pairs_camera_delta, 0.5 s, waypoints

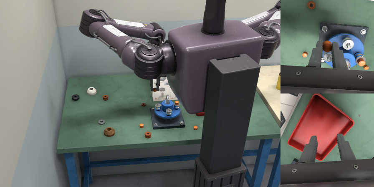R 373 -15 1671, 1 82 57, 70 39 -59, 37. L 69 -25 1646, 2 83 56, 100 -6 5, 17. Base. Camera 1047, -2 -83 -56

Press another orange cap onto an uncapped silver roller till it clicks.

L: position x=+54 y=+2 z=-16 rotation rx=+0.1 ry=+0.1 rz=+0.0 grip=-17 | base forward=+0 left=+0 turn_left=+0.0
